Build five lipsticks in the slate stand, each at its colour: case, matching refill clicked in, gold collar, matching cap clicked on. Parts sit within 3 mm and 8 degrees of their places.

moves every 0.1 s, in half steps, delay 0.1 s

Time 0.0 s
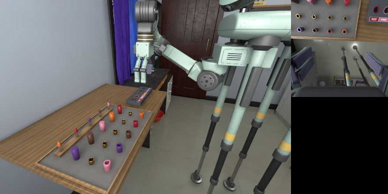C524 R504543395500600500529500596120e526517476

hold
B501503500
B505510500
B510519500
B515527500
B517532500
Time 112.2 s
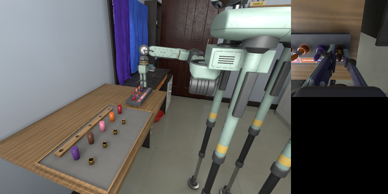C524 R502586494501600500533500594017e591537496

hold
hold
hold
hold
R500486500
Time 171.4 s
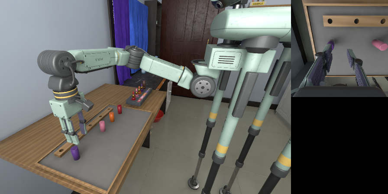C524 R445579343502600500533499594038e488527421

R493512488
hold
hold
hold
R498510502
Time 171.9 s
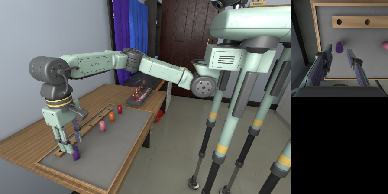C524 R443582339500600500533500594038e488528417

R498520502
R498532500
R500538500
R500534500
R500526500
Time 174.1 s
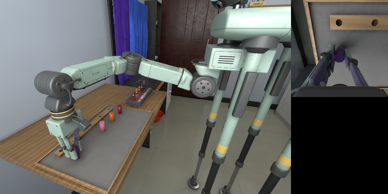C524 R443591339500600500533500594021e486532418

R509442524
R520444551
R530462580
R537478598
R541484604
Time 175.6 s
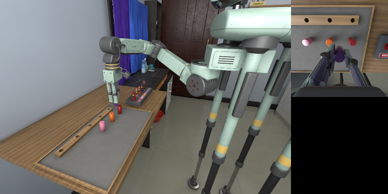C524 R468572406499600500533500594021e523523477

R539490604e586516552
R541490604e586516544
R541490606
R541492604e589514532
R541492604e597490521
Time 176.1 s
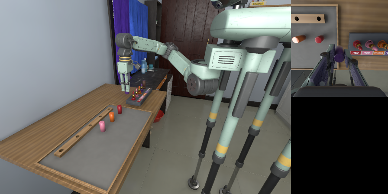C524 R479569434499600499533501594021e547527491

R539492604e594488513
R539492604e584502510
R541494604e586492502
R541494602e580490498
R539498598e566504499
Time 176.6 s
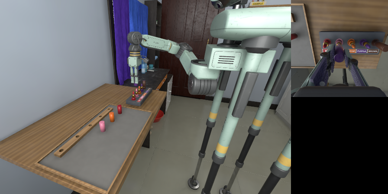C524 R490567462500600499533501595021e572527495

R532506584e548518502
R525514563e534518502
R514520539
R505522514
R500516502
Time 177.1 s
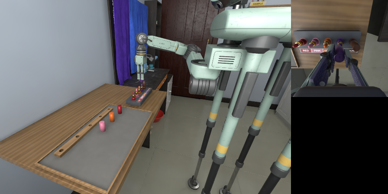C524 R498569483500600500533500594021e585531495

hold
hold
hold
R500512500
R500522500
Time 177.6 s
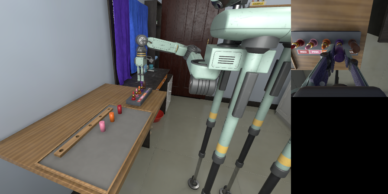C524 R498571483500600500533500595021e585531495

R500526500
R500522500
R500512500
hold
hold
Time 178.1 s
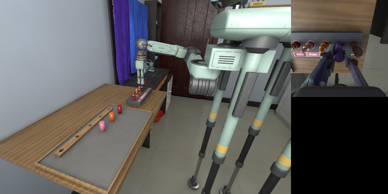C524 R498576483500600500533500594021e585534496

R500504500
R500508500
R500514500
R500518500
R500520500
R500518500
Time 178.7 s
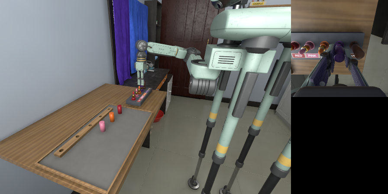C524 R498579483500600500533500595021e586535496

R500518500
R500516500
R500514500
R500516500
hold
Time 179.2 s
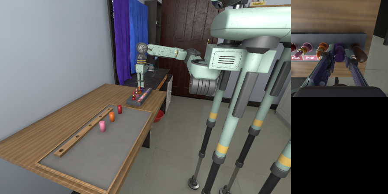C524 R498582483500600500533500594021e586537497

hold
R498508500
R498502500
R500500500
hold
hold
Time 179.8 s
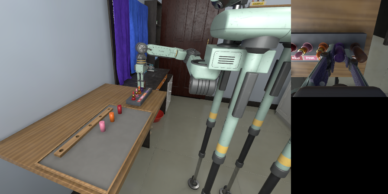C524 R498582483500600500533500594021e586537497

R500500500500500500516
hold
hold
hold
hold
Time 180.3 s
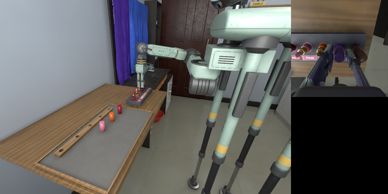C524 R498582483500600500533500594038e586537497

hold
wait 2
R500486500
R500468500
R498444496
R493430486
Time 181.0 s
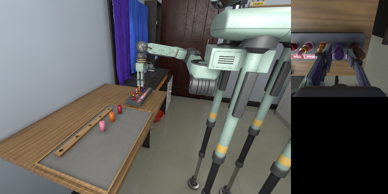C524 R498579483500600500533500594038e586535496

R480446455
R468478420e452470496
R459498402e440470495
R459506400e434474493
R459510400
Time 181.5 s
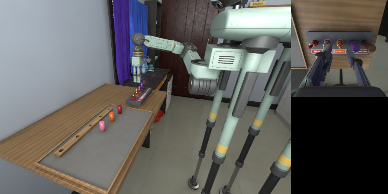C524 R492568468500600500533500594038e576526495

R459512402
R459514400
R459514400
R459514400
R459514404e411502474
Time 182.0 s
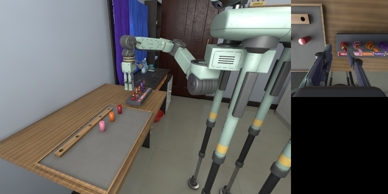C524 R481572440500600501533499594038e555521491

R459514402e403518471
R461516404
R461518404
R459518402
R462520410
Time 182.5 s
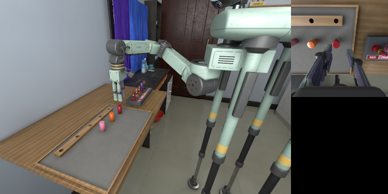C524 R470576414500600500533499594038e530522481

R468522422
R478522449
R487520469
R495512488
hold
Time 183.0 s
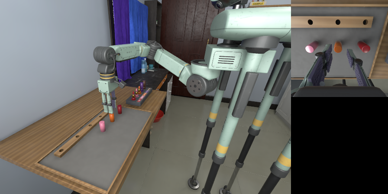C524 R463581396500600500533500594038e515523470

hold
hold
R500510500
R500522500
R500532502
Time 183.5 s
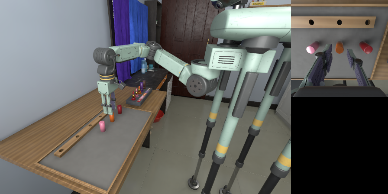C524 R463583395500600500533500594038e514524470

R500538502
R500534500
R500526500
R500512500
R500504500
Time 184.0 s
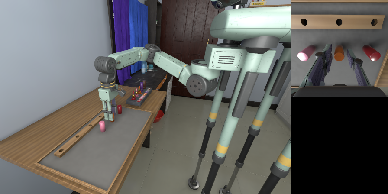C524 R462591396500600500533500594038e513528471

hold
hold
R500500500500500500475
hold
hold
hold
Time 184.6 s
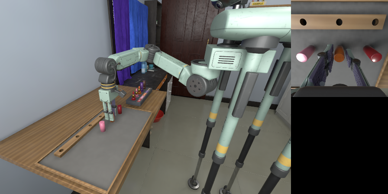C524 R463592396500600500533500594026e513528471

hold
hold
hold
hold
hold
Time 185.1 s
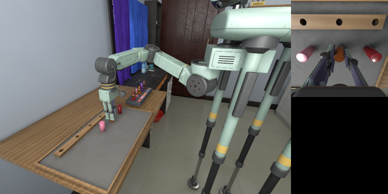C524 R463592396500600500533500594021e513528471

hold
R500492500
R500478500
R500458502
R502438508
R513434529
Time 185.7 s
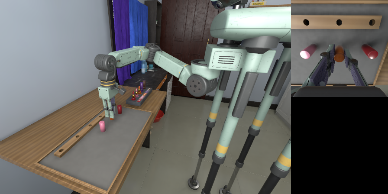C524 R462587396500600500533500594021e514526470

R527446559
R536462582
R540472592e580494552
R540478594e582498548
R541480596
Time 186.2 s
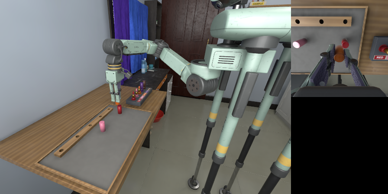C524 R469574412499600499533501594021e529522480

R540482592
R540484592
R542486594
R541486596
R541488596
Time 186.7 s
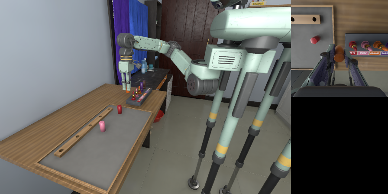C524 R480569438499600500533501594021e552525491

R540490592e575506514
R538494592e582482502
R536498588e574484498
R531506572e556504501
R524516551
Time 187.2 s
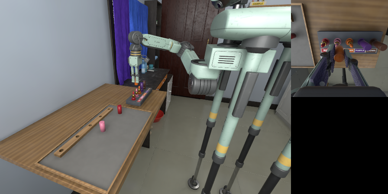C524 R491566463500600500533500595021e574526495

R513520527
R504520510
R500516502
hold
hold
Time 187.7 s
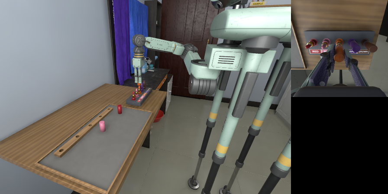C524 R494571471500600500533500595021e579529496

hold
R500512500
R500522500
R500526500
R500522500
